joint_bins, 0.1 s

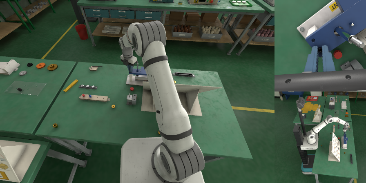R joints -18 49 79 -6 55 -121, 672 174 132, 0 -9 -100, -62 -78 7, 8. Torso joints 591. Base. Head -2 53. Camera -3 147 764, 60 -2 -80, -4 -100 0

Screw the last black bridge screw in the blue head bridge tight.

128 128 128 128 128 172 0 128 128 128 128 128 128
